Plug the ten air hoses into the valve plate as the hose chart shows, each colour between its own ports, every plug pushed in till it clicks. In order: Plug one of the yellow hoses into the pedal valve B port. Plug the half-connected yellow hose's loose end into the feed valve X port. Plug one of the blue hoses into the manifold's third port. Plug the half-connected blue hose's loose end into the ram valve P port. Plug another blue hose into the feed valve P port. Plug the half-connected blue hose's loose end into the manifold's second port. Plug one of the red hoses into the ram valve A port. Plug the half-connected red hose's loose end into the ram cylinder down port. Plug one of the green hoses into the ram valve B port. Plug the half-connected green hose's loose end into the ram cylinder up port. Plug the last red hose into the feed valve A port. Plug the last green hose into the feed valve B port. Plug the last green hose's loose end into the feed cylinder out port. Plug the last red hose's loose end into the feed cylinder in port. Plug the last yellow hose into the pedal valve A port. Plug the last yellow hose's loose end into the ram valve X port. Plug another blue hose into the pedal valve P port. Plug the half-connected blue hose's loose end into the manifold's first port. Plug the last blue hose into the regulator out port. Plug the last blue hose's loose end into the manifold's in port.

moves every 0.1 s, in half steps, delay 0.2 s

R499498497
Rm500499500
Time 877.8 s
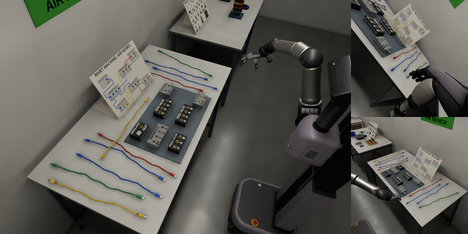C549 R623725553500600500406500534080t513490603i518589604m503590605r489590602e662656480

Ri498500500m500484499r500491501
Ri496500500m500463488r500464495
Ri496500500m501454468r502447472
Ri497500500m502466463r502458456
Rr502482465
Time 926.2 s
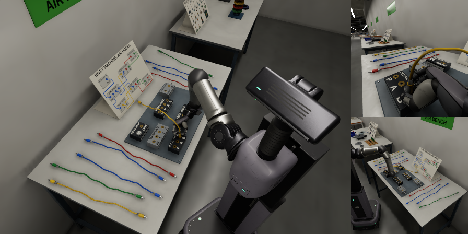C549 R519764447502566425400496493000t518531587i516549591m505537553r491536547e534670457

hold
hold
hold
R501510503502502497500
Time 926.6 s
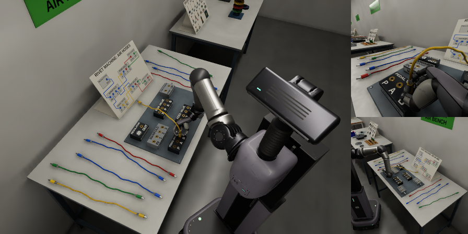C549 R518764447492566426400496507000t518531587i516549591m505537553r491536547e535669457

hold
hold
hold
R502512504501516498500
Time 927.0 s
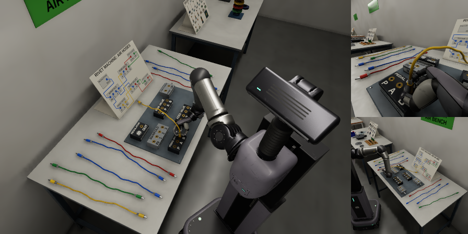C549 R518764447492567426400496508000t518531587i516549591m505537553r491536547e535669457

R502514504501526498500
R502514504501514498500
R502514504499488497500
R500514504499464497500
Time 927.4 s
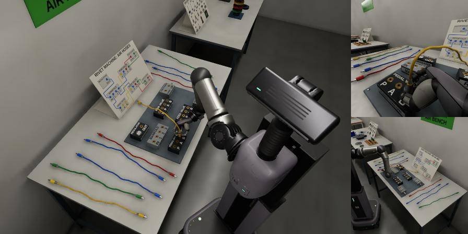C549 R518764447485567427402496517000t518531587i516549591m505537553r491536547e536669457

R498514503499454497500
R498514503501452498500
R496514502502456497500e475520495
R498514503502482497500e481516496
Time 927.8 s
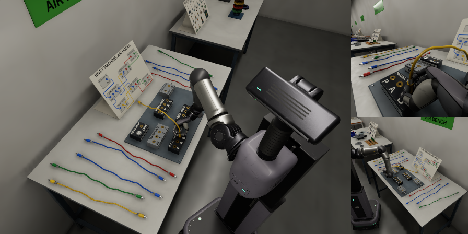C549 R518764447501566425400496495000t519531587i516549591m505537553r491536547e534670457

R501514503502510497500
R501512503501520498500
Rt499520486i505480484
Rt499521485i505480483
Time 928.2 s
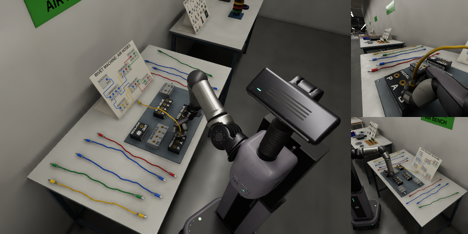C549 R518766445504567426400496491000t520535587i516542589m505538552r491536547e533671456

Ri505479482
Rt499522482i505478480
Rt499522482i506478479
R502504513t498521482i506478479
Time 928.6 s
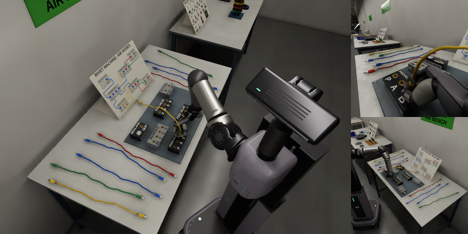C549 R518766445503567426400496493000t523540587i517540590m505538552r491536546e533671456

Rt491494504i499503502m500500502r500500502
R501502510t491490505i499505501m500500503
R501500503498500499500t491485505i498511501m500500504r500499503
R499498497t492480504i498516500m500499507r500499506
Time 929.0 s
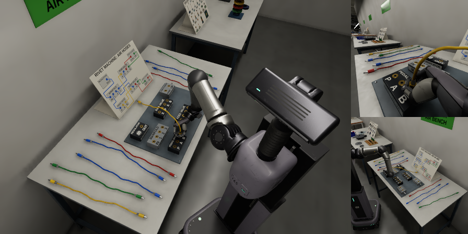C549 R518766446502567426400496493000t524542587i516541592m505538553r491536547e533671456

R500496496499500502500t493480503i498515500m500499504r500499504
R498494503t494486500i499510500m500500502r500500504
R498492520t497494499m500500504r500500503
R504490533499498506500r500500505
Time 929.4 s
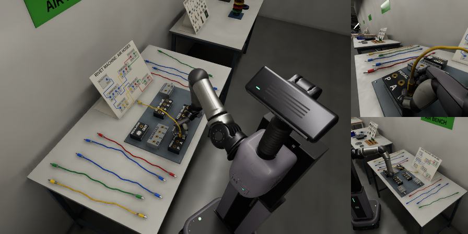C549 R518765446502567426400496494015t514519591i514558592m505537559r491534553e534670457

R515488539498500520500t500501500r500500503
R522486534496500530500r500500501
R524486526499500534500e496542507
R520490517500500528500e491540504
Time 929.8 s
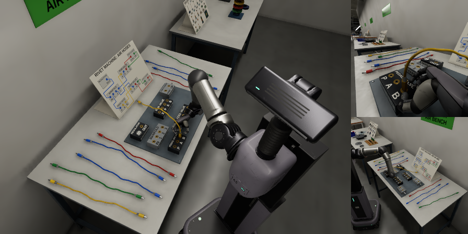C549 R520764452497566425401487493016t514519591i514559592m505537562r491534556e534674457

R512494507500500516500
hold
hold
hold
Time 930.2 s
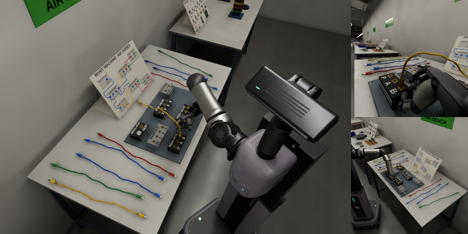C549 R522762454489565425403475493016t514520591i514559592m505537562r491534556e533678458

R491498492504500486500
R482498487507500472500
R475496483510500462500
R473496479511500460500
R480498475509500473500
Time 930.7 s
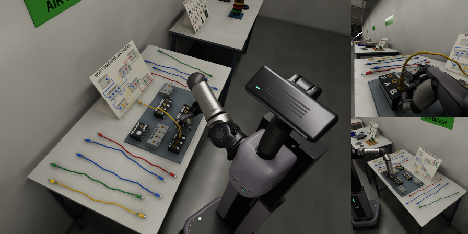C549 R521762453494567426401484493016t514520591i514559592m505537562r491534556e534672457

R490502469
R498502471503500495500
R501502475
hold
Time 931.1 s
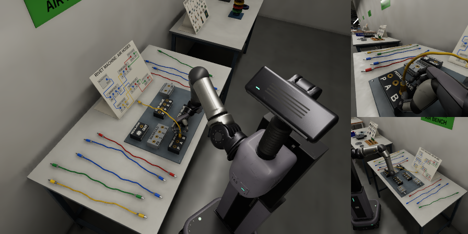C549 R518763450505571429400499493016t514520591i514559592m505537562r491534556e534666455

R501498491500500500500
hold
R499498497
hold
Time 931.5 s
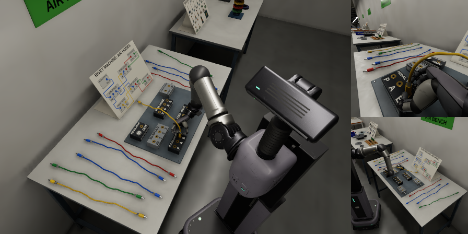C549 R518763447505571430400500493016t514520591i514559592m505537562r491534556e535665455

hold
Rt501505500i501494500
hold
Ri501494500
Ri500494500
Rt500501500i500494500
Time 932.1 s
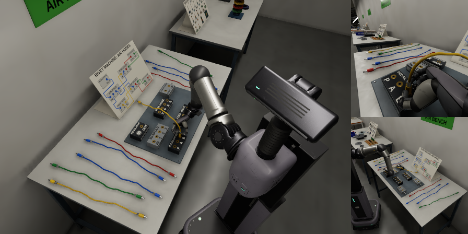C549 R518763447505571429400500493008t515524591i515553592m505537562r491534556e534665455

Rt500502500i501494500
Rt500503500i500499500
Rt500504500i500500499
Rt501509495i502489493m500500499r500500498
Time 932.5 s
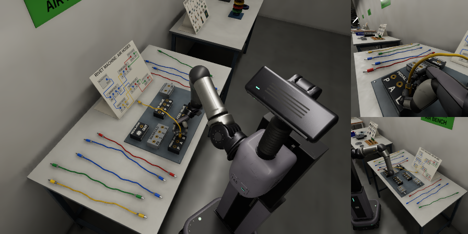C549 R518763447505571429400500493004t515526591i515549593m505537562r491534556e534665455

Rt502518488i505480485m500500497
Rt504524482i507475478r500500497
Rm500500497
Rt504526481i507474478m500500497r500500498
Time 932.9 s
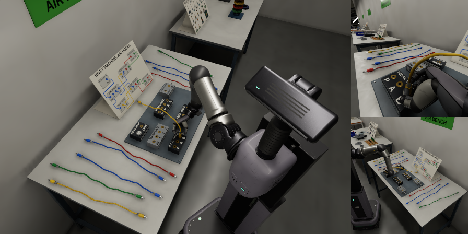C549 R518763447505571429400500493003t515527590i515548592m505537560r491534554e534665455

Rr500500498
Rm500500497r500500498
hold
Ri507473477m500500498r500500498
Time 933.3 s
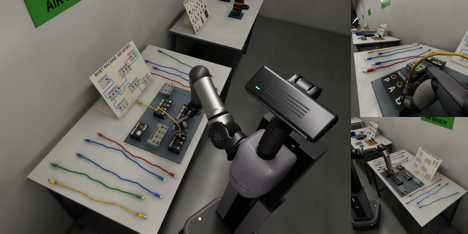C549 R518763447505571429400500493002t515528591i515549592m506537556r491534551e534665455

Rm500500498r500501498
hold
R502502497501500503500
R502504497500500504500m500501499r500501498
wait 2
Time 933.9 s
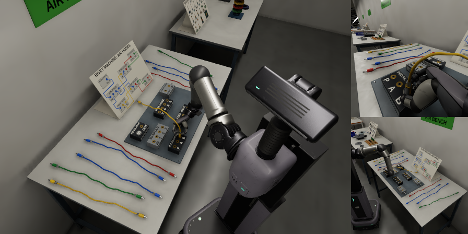C549 R518763447504571429400499493002t515528591i515549592m506537554r491535548e535666456

hold
hold
R502510497500516500500e496512502
R504516498500532500500
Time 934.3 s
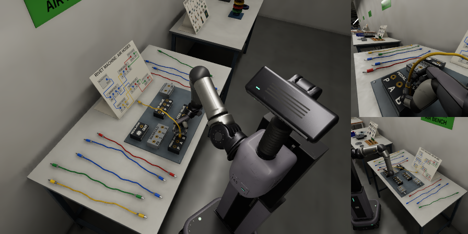C549 R518763447503571429400498493002t516528591i515549592m506538553r491536547e535666456

R504518498500544500500
R505514499501548498500
R506512497501548498500
R506512497501544498500t500524482i507473476m500500499
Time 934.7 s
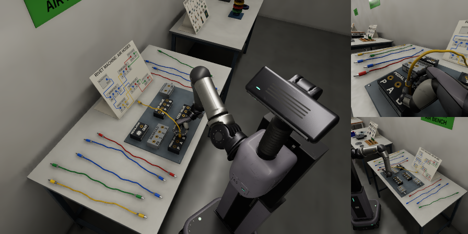C549 R518764448486570430401497517002t518529590i515549592m506538553r491536547e536666456

R505510496499518497500
R502510497499488497500e487512499
R499508497499464497500e474516497
R499506497501456498500
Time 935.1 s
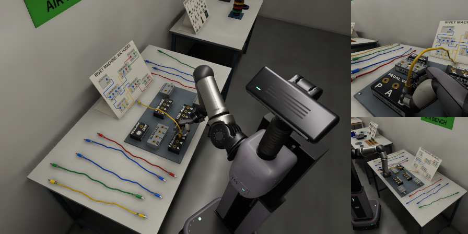C549 R518765448481570432403497524002t518529590i515549592m506538552r491536547e538666457

R500506496501468498500
R502506497501482498500
R502504497
hold
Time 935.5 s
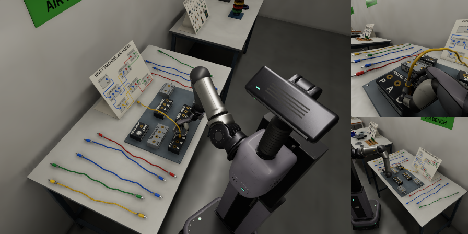C549 R518765448492571430400497508002t518529590i515549592m506538552r491536547e535667456

hold
hold
hold
hold
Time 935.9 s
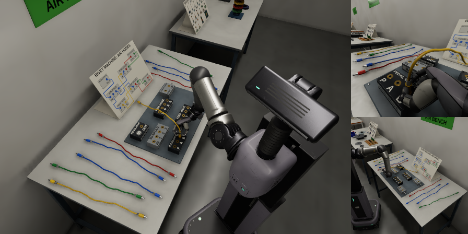C549 R518765448493571430400497507002t518529590i515549592m506538552r491536547e535667456

R502510497500486500500
R499514497500474500500
R499514497501474498500
hold
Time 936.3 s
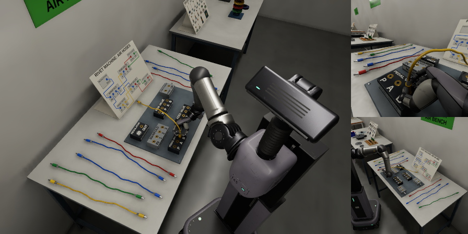C549 R518765448498571429400496499002t519528590i515549592m506538552r491536547e534668456

Rt500525481i506474478
R502512497499498497500
hold
hold
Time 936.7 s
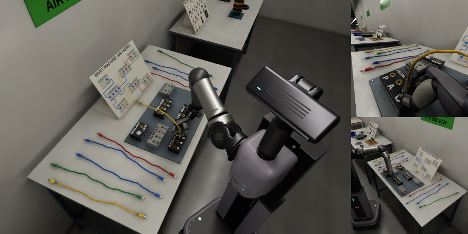C549 R518765448501571429400497495002t519528590i516549592m506538552r491536547e534669456

hold
R502506497t499514492i503484491
R500500496500500500500t500499500i500499500
R502498497t500499500i500501500
R500496500t500497500i500503500
R499492513t500497500i500504500
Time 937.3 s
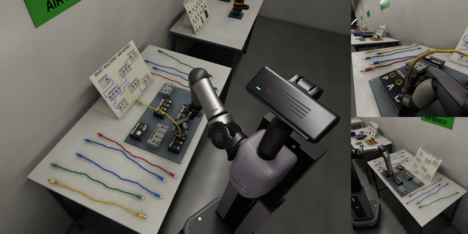C549 R518765448502571429400497495004t520527590i515549592m506538552r491536547e534669456

R499490530501500503500t498493500i499508500m500499502r500499502
R508488537499500513500t497493501i499508500m500499506r500499504e494522503
R520488537499500525500t496496500m500498506r500498505
R527488529499500534500m500499506r500499505
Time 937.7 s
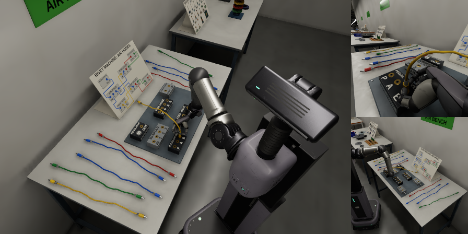C549 R518764451501571429400496495012t519522590i515556592m506537554r491535548e534669457

R525488521500500532500t498500500m500500504r500499504
R517490510500500523500t498500500m500501503r500500503
hold
R503498499
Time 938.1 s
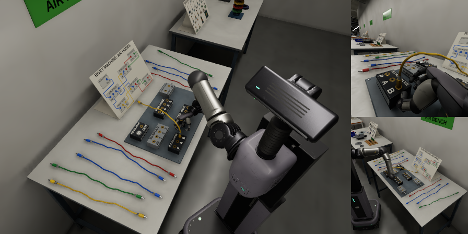C549 R522762456489569429402479495015t515519591i514559592m506536561r491534554e534675458

hold
Rm500500501
hold
R499488497501498498500
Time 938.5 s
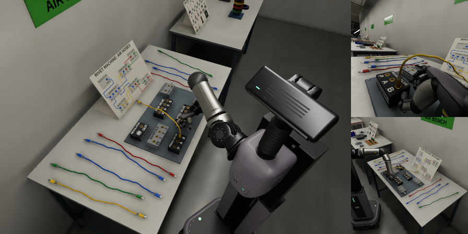C549 R522762456487569429403476495016t514520591i514559592m506537562r491534555e534676458

R501470498504498498500
R503444499506496497500
R503422499509492496500e522414483
R500410500512490495500e518406473
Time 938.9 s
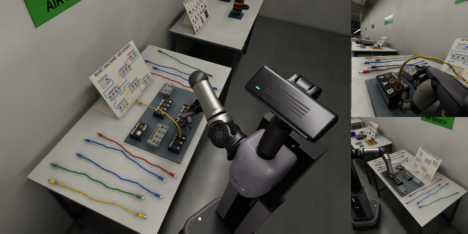C549 R523757457489570430403477493016t514520591i514559592m506537563r491534555e536671458

R498410499512490495500e512410468
R498430499509494496500
R499458497505496499500
R499482497
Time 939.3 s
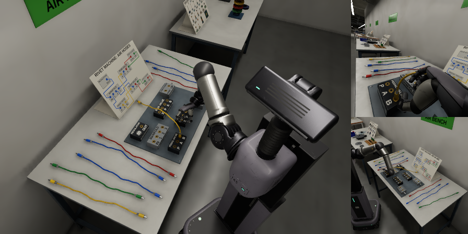C549 R523744457493575434403480487016t514520591i514559592m506537563r491534555e538656453

hold
hold
hold
B497497500
B489489500
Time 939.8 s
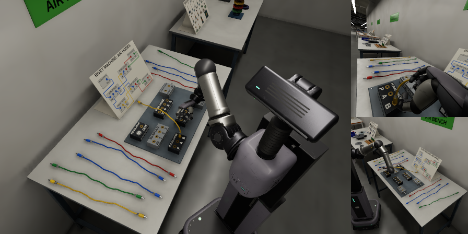C549 R523742457494575435403480486016t514520591i514559592m506537563r491534555e539654452

B478477500
B468467501
B462461501
B461460500
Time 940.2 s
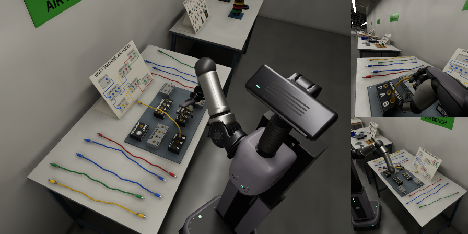C549 R524742467494576435403480486016t514520591i514559592m506537563r491534555e540654463

B466465500
B475475500
B487487501
hold
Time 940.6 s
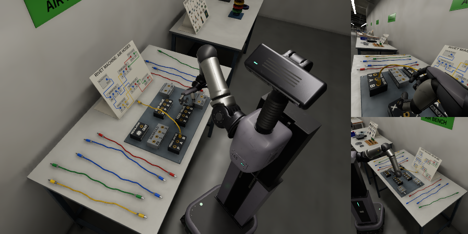C549 R528743488494575434403480486016t514520591i514559592m506537563r491534555e544654483

R499496490
hold
hold
hold
